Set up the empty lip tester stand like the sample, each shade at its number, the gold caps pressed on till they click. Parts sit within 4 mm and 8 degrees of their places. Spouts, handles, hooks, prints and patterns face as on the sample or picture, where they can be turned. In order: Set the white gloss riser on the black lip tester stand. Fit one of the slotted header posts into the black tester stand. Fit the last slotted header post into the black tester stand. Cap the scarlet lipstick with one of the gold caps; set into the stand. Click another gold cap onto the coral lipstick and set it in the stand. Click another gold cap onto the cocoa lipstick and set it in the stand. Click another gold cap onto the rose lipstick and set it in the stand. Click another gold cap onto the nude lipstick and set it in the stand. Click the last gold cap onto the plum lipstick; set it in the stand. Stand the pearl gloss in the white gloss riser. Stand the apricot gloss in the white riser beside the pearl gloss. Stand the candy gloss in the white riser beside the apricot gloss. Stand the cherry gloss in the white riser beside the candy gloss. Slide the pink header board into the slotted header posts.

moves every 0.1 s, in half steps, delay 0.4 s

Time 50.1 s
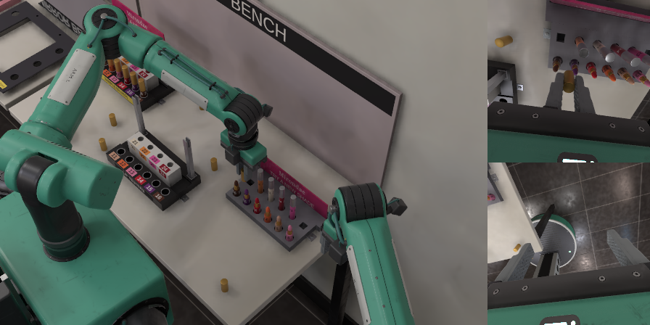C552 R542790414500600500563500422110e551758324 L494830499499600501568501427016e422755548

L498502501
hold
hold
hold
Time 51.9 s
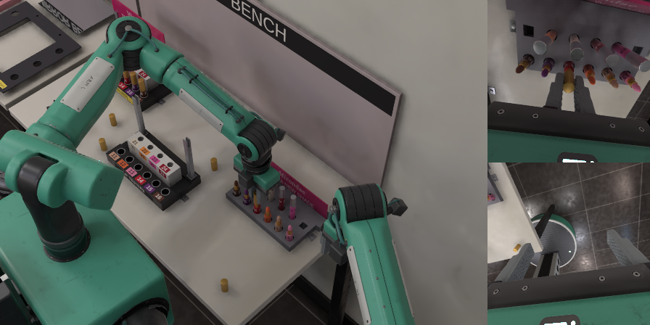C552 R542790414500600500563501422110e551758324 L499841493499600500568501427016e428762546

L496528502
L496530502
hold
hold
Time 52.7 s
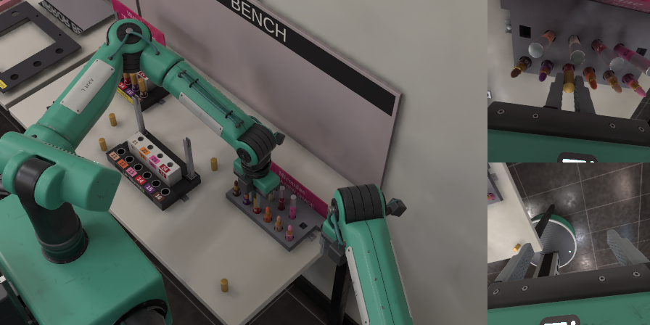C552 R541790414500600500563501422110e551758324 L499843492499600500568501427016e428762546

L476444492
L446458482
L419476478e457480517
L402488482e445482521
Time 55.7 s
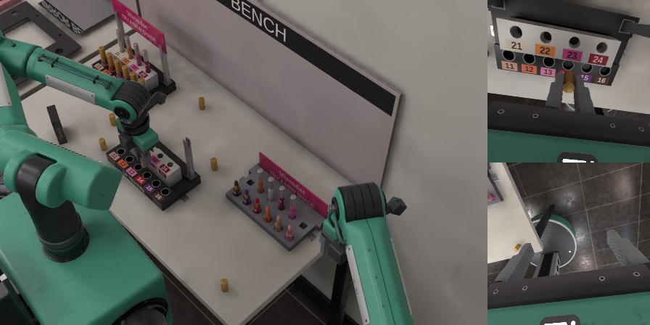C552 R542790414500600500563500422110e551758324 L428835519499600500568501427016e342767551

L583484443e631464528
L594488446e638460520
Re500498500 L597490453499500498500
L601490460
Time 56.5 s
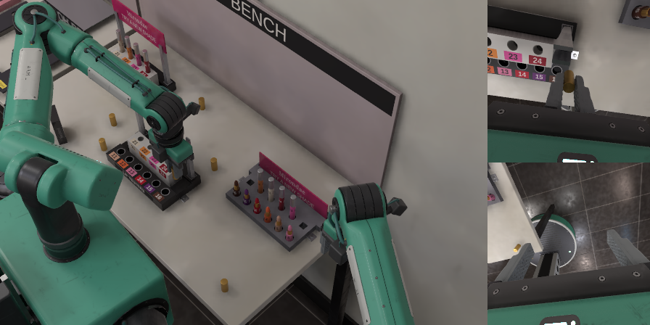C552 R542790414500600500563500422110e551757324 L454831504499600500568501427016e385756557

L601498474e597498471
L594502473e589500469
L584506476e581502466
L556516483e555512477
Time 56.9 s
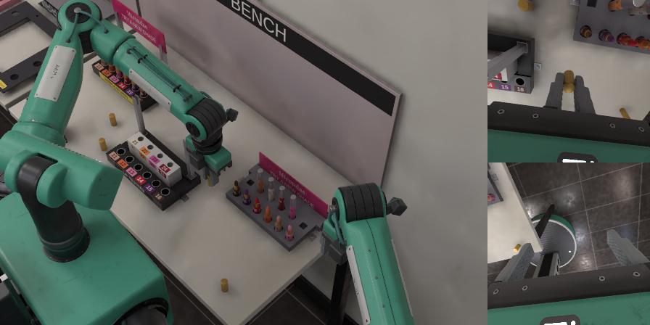C552 R542790414500600500563500422110e551757324 L477830498499600500568501427016e409755553

L527524491
L505518497
L498506501
hold
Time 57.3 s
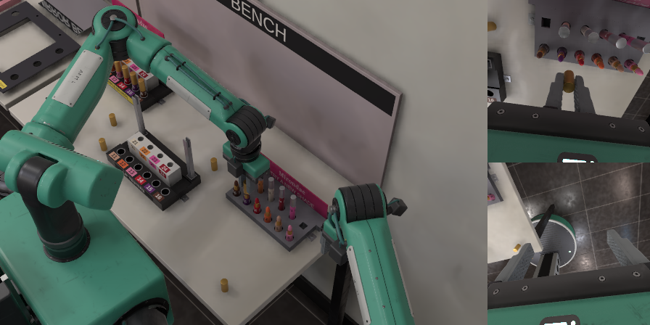C552 R542790414500600500563501422110e551757323 L497831493499600500568501427016e426755546

hold
L498498501
hold
L496498502
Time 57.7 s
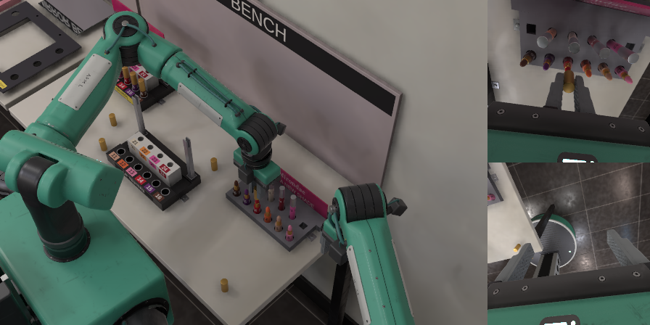C552 R542790414500600500563501422110e551757323 L499834492499600500568501427016e427757546

hold
L496498502
hold
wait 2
L497514499
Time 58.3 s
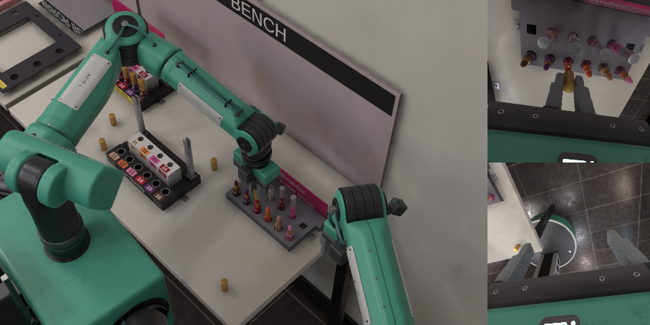C552 R542790414500600500563501422110e551757323 L499834493499600500568501427016e427757546

L496530500
L496532502
L498524501
L497522499
L497522499
L497522499
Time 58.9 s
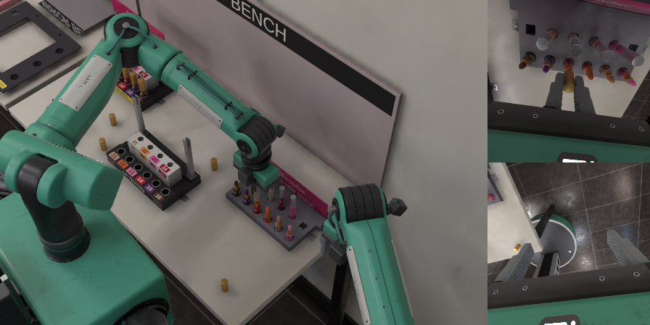C552 R542790414500600500563501422110e551757323 L498838493499600500568501427016e427760546

L498520501
L496528500e504514500
L496536500e506516499
L496538500e504520500
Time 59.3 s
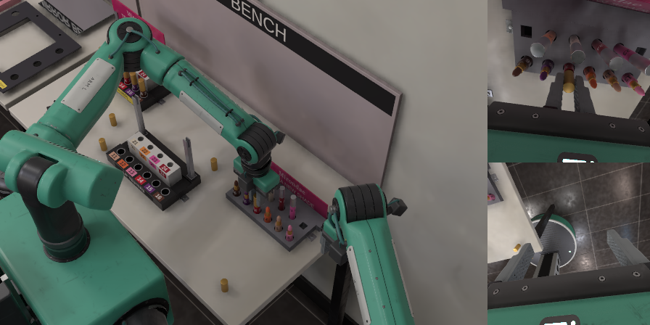C552 R542790414500600500563501422110e551757323 L499843493499600500568501427016e428762546

Le504522500
hold
hold
L496542500
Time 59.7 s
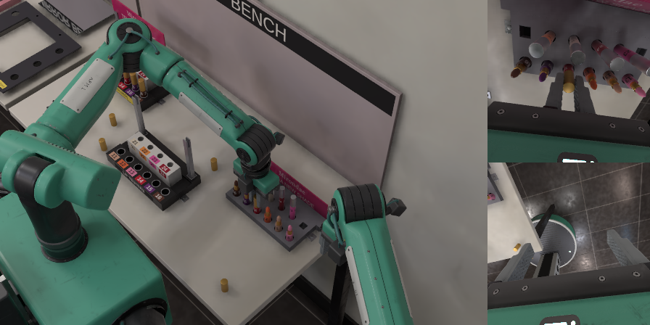C552 R541790413500600501563501422110e551757324 L499843492500600501568500427016e428762546

L496546500
L494546501
hold
L494536501
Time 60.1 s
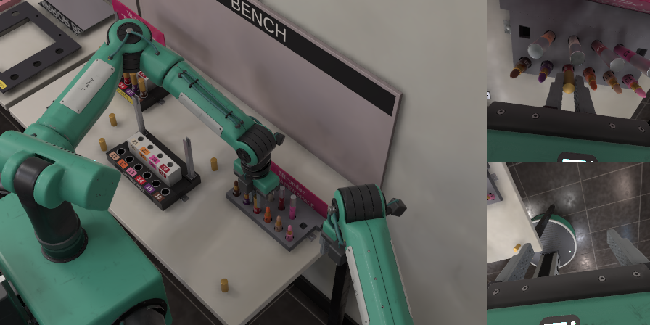C552 R541790414500600500563501422110e551757324 L499843492500600501568500427016e429763546

hold
L494532501
L496516500
L496496500
L496478500
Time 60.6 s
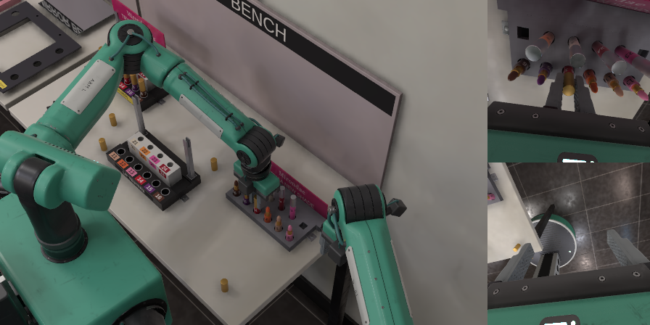C552 R541790413500600500563501422110e551757324 L499845492500600501568500427016e429763546

L497462499e498474496
L496470497e497482499
L496486497e500496500
Le502500499
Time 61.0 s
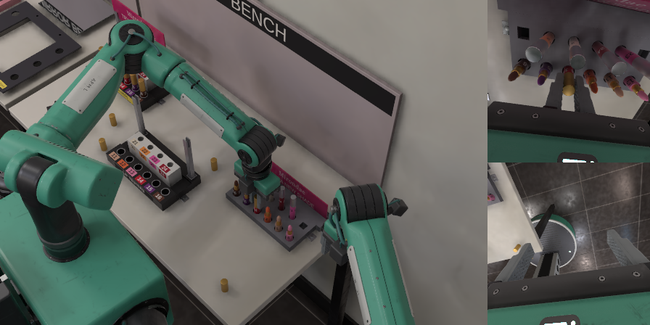C552 R542790414499600500563501422110e551757324 L499844493499600500568501427016e428763546

hold
hold
hold
hold
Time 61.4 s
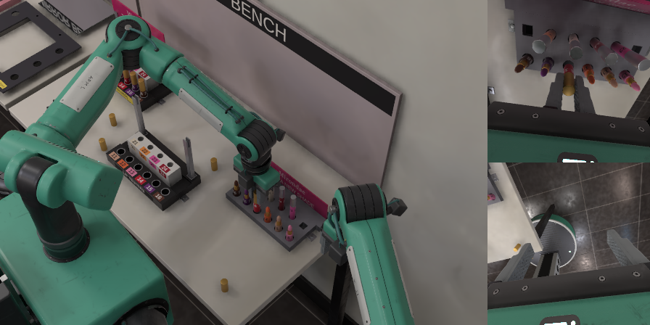C552 R542790414500600500563501422110e551757323 L499840492499600500568501427016e428760546

L492472497
L484444495
L457432486
L427440479
L403458481e442472518
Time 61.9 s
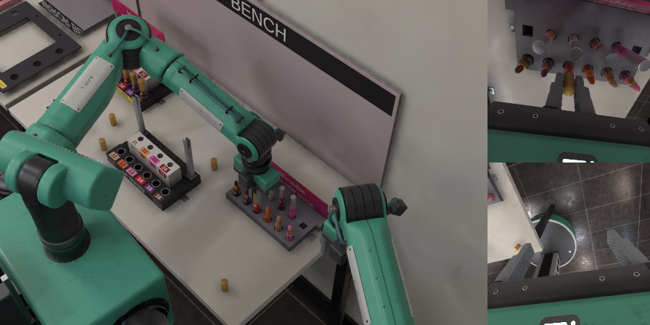C552 R542790414500600500563501422110e551757323 L499839492499600500568501427016e427759546

L394476489e428480525
L390492504e419492525
L390502517
L394508533
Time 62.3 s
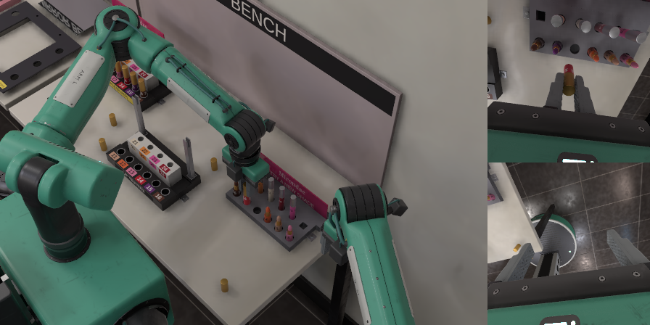C552 R542790414499600500563501422110e551757323 L488826489500600501568500427016e418752549

L398514547
L403516557
L409518564e365528507
L413518568
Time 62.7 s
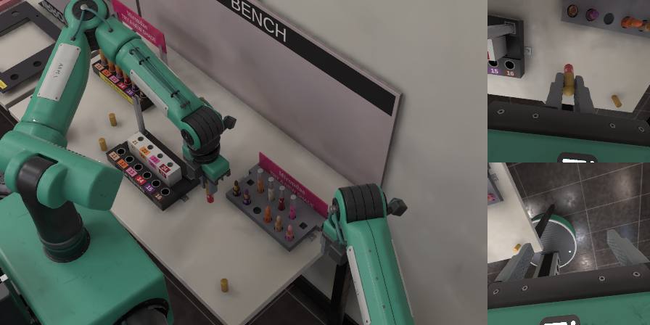C552 R542790414499600500563501422110e551757323 L468825490500600500568500427016e403751553

L420520572
L424522572
L432524565
L452526547
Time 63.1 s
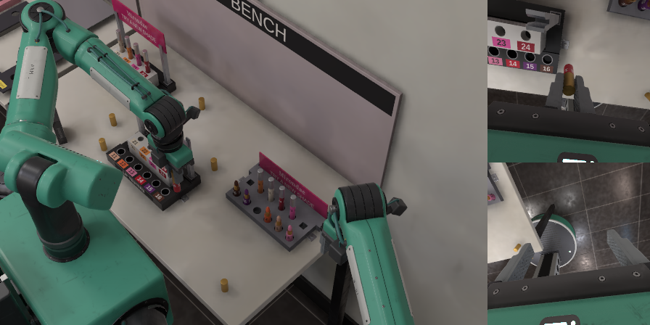C552 R542790414500600500563501422110e551757323 L445829503500600500568500427016e368759556

L473528527
L490518512
L496506502
hold
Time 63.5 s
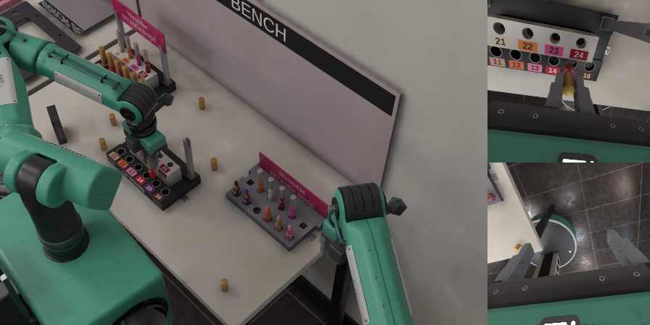C552 R541790414500600500563501422110e551757324 L430834517500600499568500427016e344767551

hold
hold
hold
L501498497
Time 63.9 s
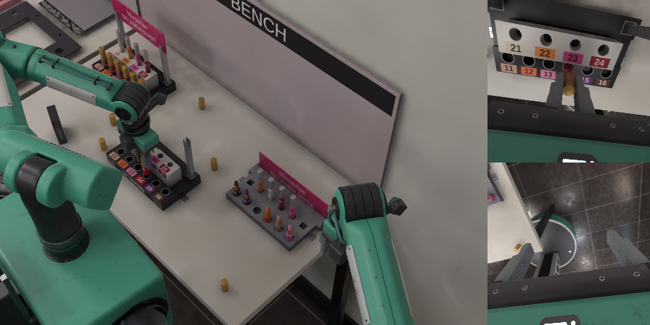C552 R542790414500600500563500422110e551757324 L428837520499600500568500427016e342769550

hold
hold
hold
L499504498
L499508498
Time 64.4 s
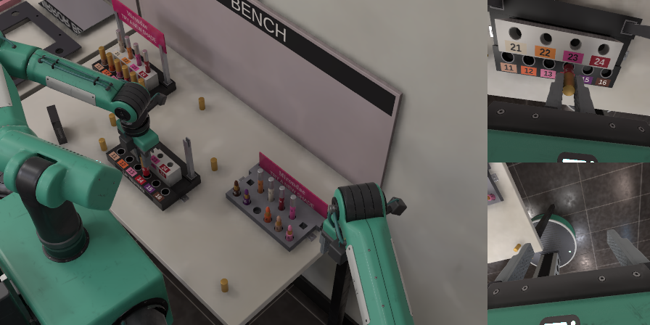C552 R542790414500600500563500422110e551757324 L428837520499600500568500427016e342768551

L497514499
L497516499
L499516498
L499514498
L499510498
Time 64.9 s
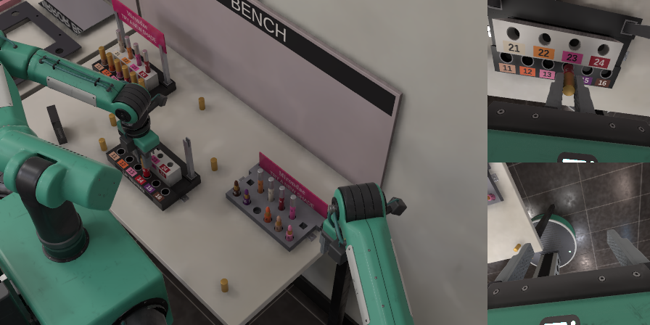C552 R542790414500600500563500422110e551757324 L428838519499600500568500427016e343769551

hold
hold
L499498498500500500511
hold
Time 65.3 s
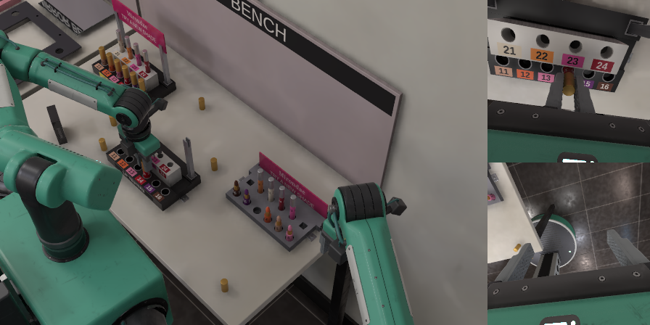C552 R542790414500600500563500422110e551757324 L428842519499600500568500427016e343770551

hold
hold
L499496498
L499478498e500486500
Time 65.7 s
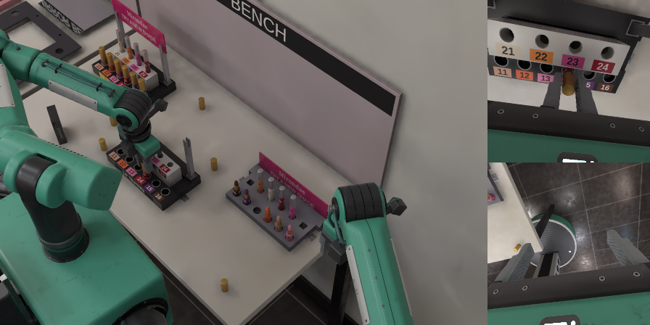C552 R542790414500600500563500422110e551757324 L428842519499600500568500427027e343770551

L498460501
L496448502
L489448505
L468468525
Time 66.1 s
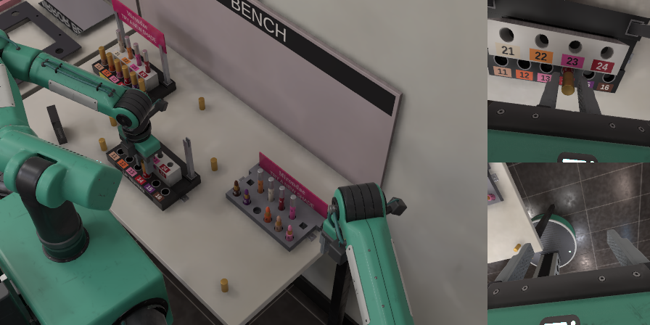C552 R542790414500600500563500422110e551757324 L428840519499600500568500427027e343769551

L445494546
L429512560
L421520566
L420526567
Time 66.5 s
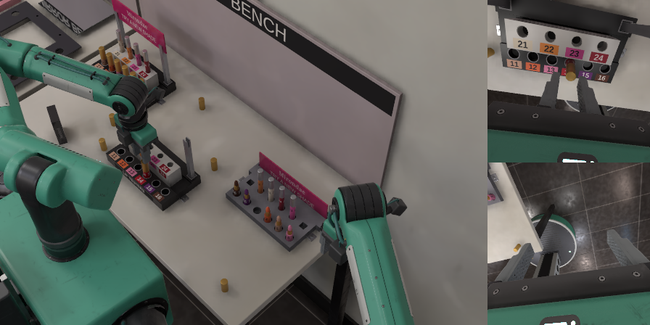C552 R542790414500600500563501422110e551757324 L425831522499600500568501427027e337768548

L423528565e427538438
L429530563
L435532557
L451534540
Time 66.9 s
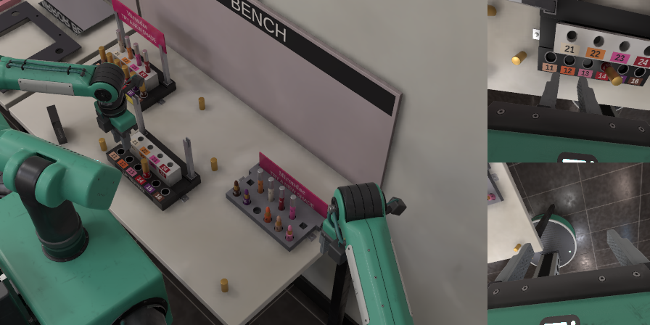C552 R541790414500600500563500422110e551757324 L410835536500600499568500427027e317777536

L470532524
L487518509
hold
hold
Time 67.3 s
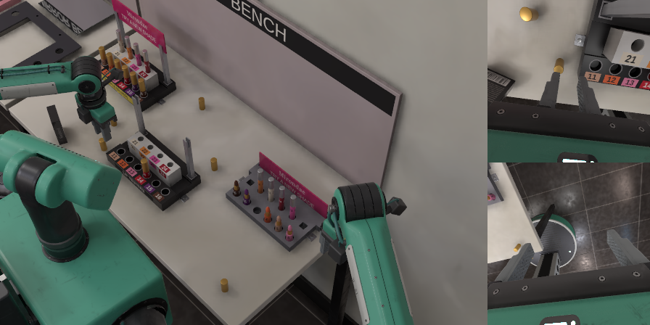C552 R541790414500600500563500422110e551757324 L396842547500600499568500427027e307782525

hold
hold
L503518496
L504538494
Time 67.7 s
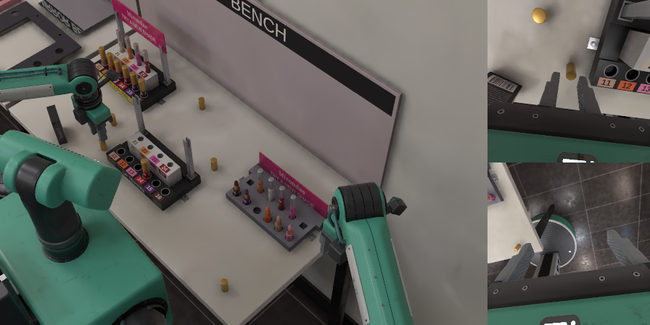C552 R542790414500600500563500422110e551757324 L395845549499600499568500427027e306782524

L502540495
L501532497
L499518498
hold
hold
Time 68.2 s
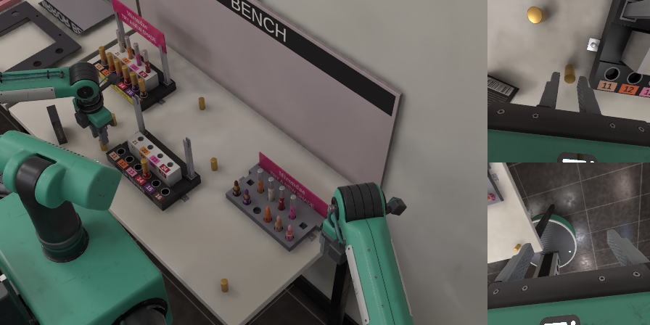C552 R542790414500600500563500422110e551757324 L395850548499600499568500427027e307781526

L499498498502500499473
hold
hold
hold
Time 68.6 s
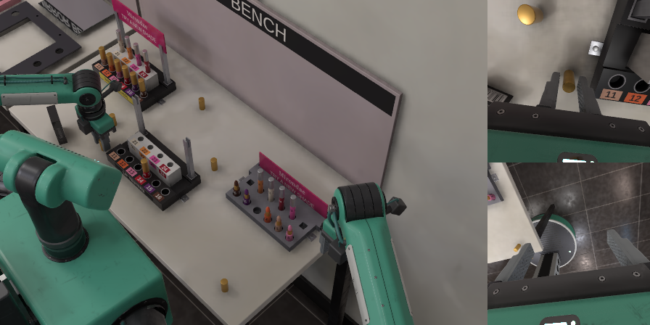C552 R542790414500600500563500422110e551757324 L395853548499600499568500427027e308781526

L499494498
L503468496e502508499
L510440493e500510500
L529424481
L551420468
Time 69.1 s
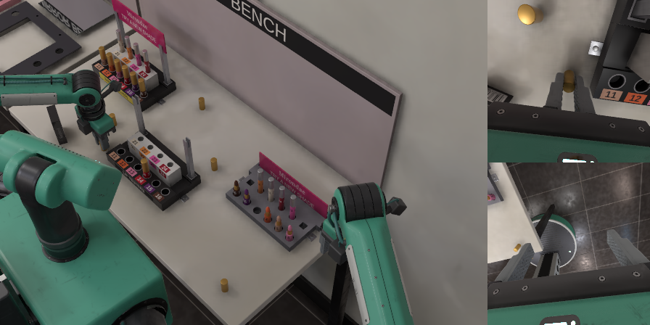C552 R542790414500600500563500422110e551757324 L395853548500600500568500427016e307781526

L571430455498500501500
L582446445
L588462440
L589472437
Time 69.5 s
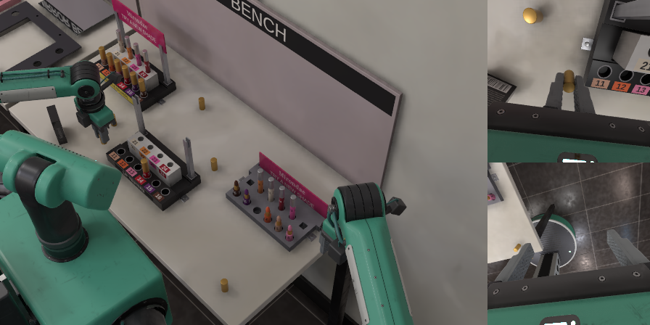C552 R541790414500600500563500422110e551757324 L400841546500600500568500427016e310781529

L590478435e606452563
L590482435e614448557
L590486435e627446548
L590490435e632452539
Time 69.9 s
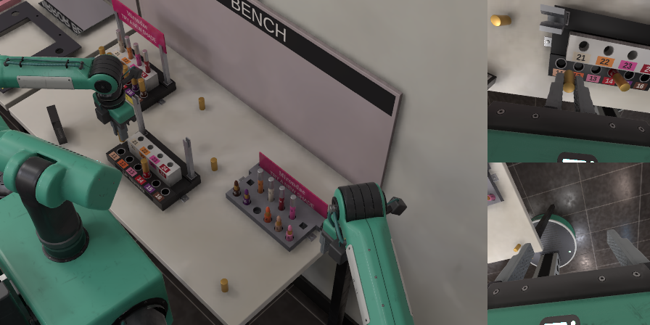C552 R542790414500600500563500422110e551757324 L417831535499600500568501427016e328772544

L593494435e638460529
L593496435e638468520
L591496436e634470509
L592496438
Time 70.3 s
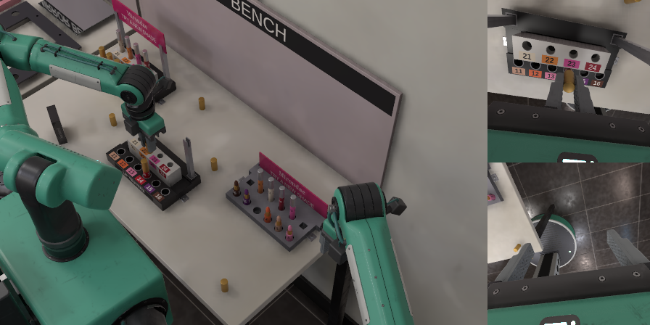C552 R542790414500600500563500422110e551757324 L437827521499600500568501427016e355761554

L594498442
L597500443
L596500445e622490475
L597502449e614492469
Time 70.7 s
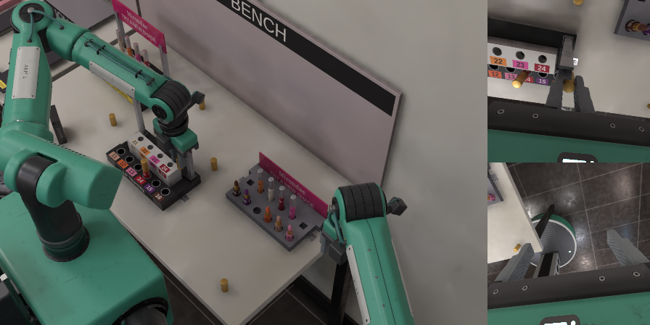C552 R542790414500600500563500422110e551758324 L457827508499600500568501427016e384754557

L600504454e610502465
L599506457e602508462
L594510464e593508458
L584518471
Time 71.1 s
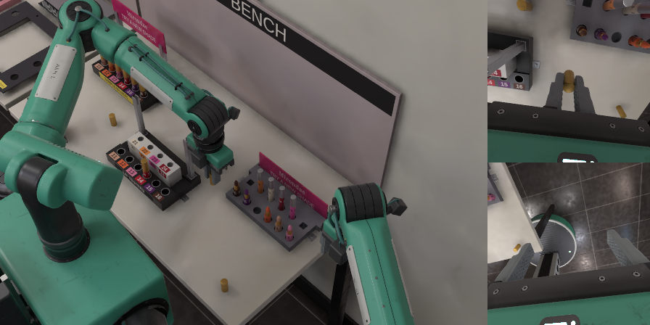C552 R542790414500600500563500422110e551757324 L478827496499600500568501427016e411752551

L556526483
L529530495
L507520501
hold
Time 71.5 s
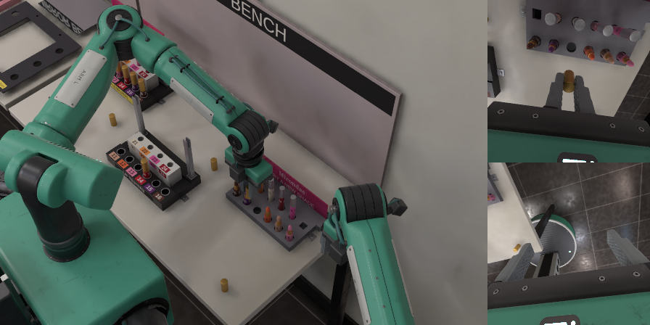C552 R542790414500600500563500422110e551757323 L499829487499600500568501427016e431754543

hold
hold
hold
hold
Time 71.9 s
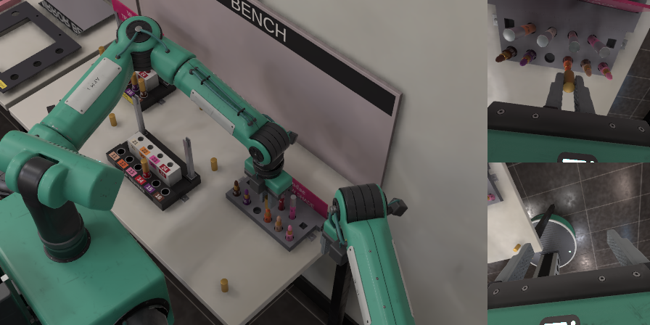C552 R542790414500600500563501422110e551757324 L505834485499600500568501427016e435757541

L496498502
L495498503
hold
hold
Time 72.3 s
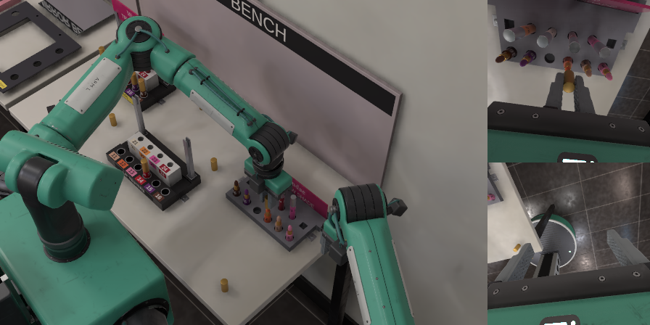C552 R542790414500600500563501422110e551757323 L505834485499600500568501427016e435757541

hold
L498516501
L498532501
L498536501
L498528501
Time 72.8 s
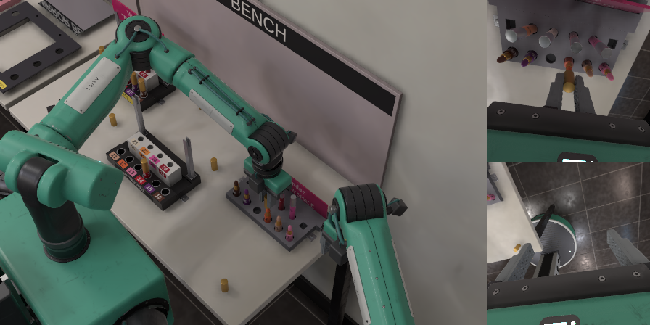C552 R542790414500600500563501422110e551757323 L505834486499600500568501427016e435757541

L497524499
L496522500
L496522500
L496528500e509514496
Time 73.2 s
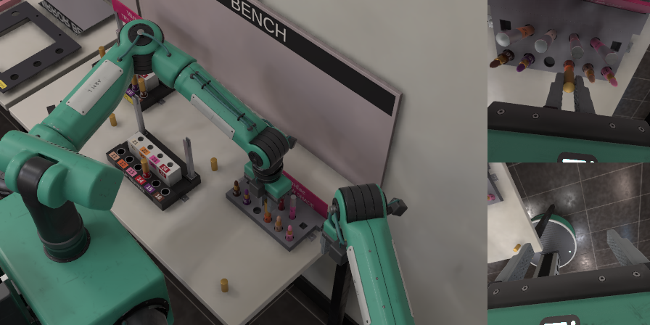C552 R542790414500600500563501422110e551757323 L505840486499600500568501427016e436761541

L496538500e511516495
L496548500
L496550500
hold
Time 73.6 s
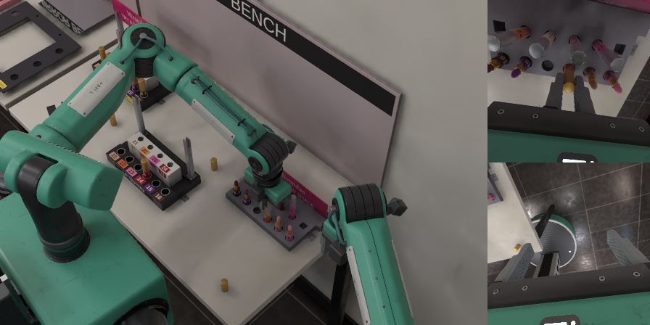C552 R541790414500600500563501422110e551757323 L505843486500600500568500427016e436762541

hold
hold
L496508500
L494480501
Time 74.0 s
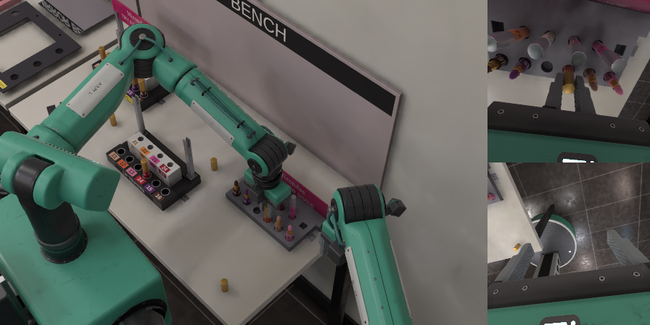C552 R541790414500600500563501422110e551757324 L505845486500600501568500427017e437762541

L485452501
L472430503
L441436512e449460523
L414452521e429464531
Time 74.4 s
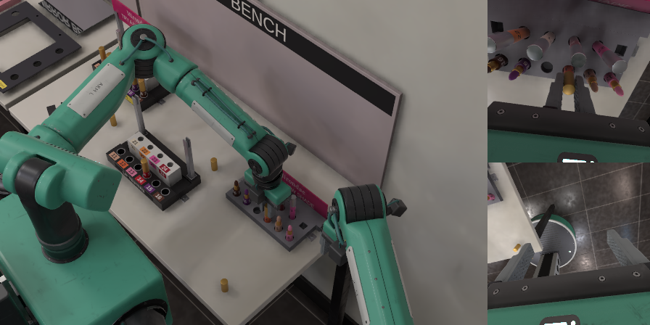C552 R542791414499600500563501422110e551758324 L505844486499600500568501427016e436762541

L402464531
L398468538
L396472543
L398474547e389490529
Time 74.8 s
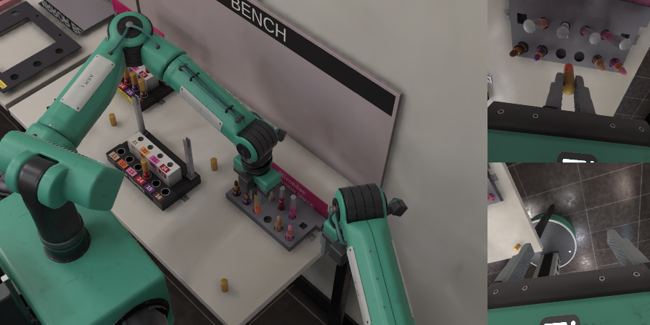C552 R542790414500600501563501422110e551757323 L494831488500600500568500427016e425754546

L401476552
L403476556
L403480560
L405480561
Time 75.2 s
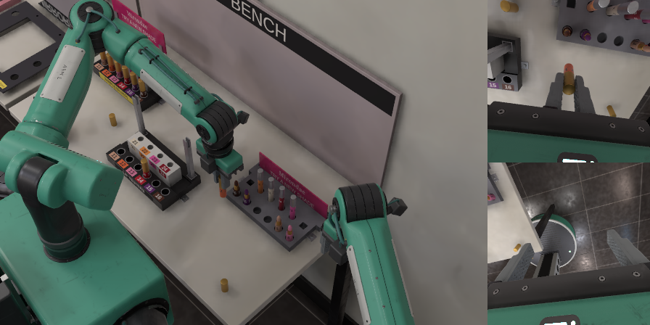C552 R542790414499600500563501422110e551757323 L475826496500600500568500427016e408752552

L404484564e367524493
L404488564e368528483
L404494564e368536474
L404500564
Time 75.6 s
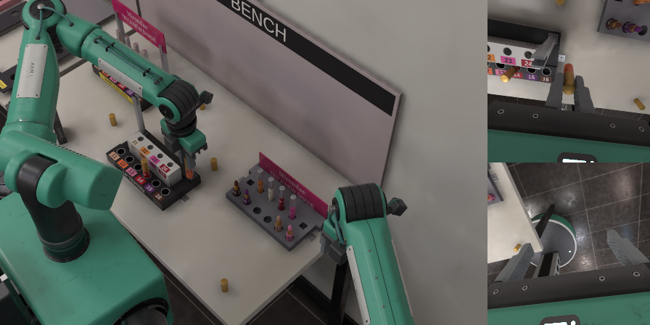C552 R542790414500600500563501422110e551757323 L453821509500600500568500427016e374754556

L405514561
L408528557
L422550546
L443566533
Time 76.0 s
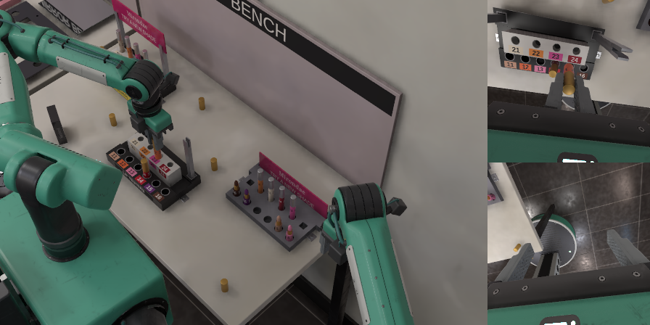C552 R542790414500600500563501422110e551757323 L433820522500600500568500427016e345762551

L466566517
L486552507
L496528502
L499508498
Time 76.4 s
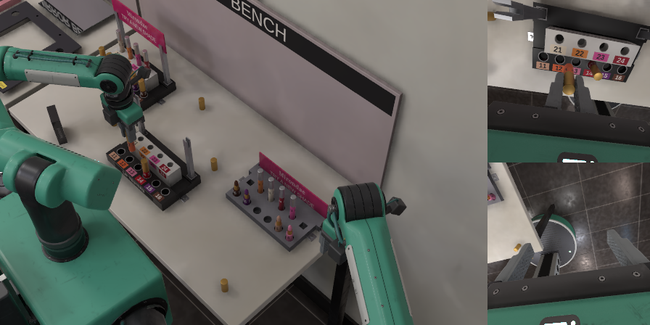C552 R541790414500600500563500422110e551757324 L417829532500600499568500427016e325773541

hold
hold
hold
hold
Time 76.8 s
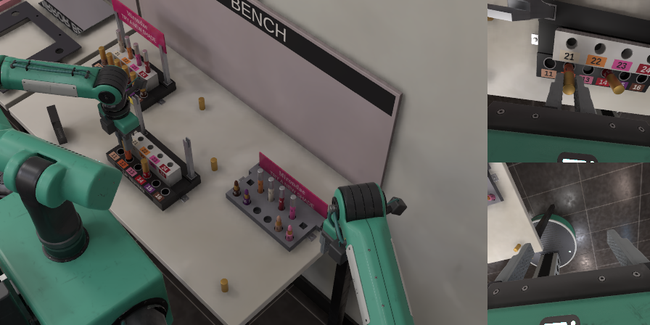C552 R542790414500600500563500422110e551757324 L415837533499600500568500427016e323775540

L501498497
hold
L501498497
hold
hold
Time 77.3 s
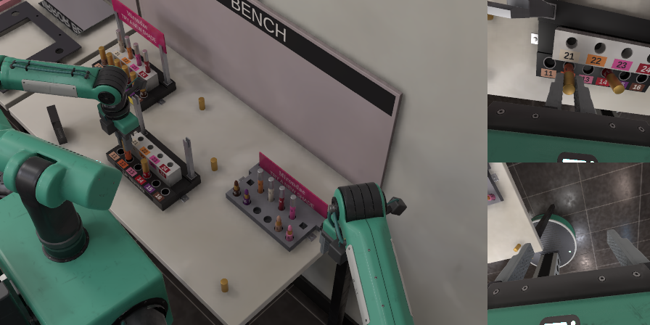C552 R542790414500600500563500422110e551757324 L415837533499600500568500427016e323775540

hold
L499504498
L498508496
L499512498
L499516498
L499516498
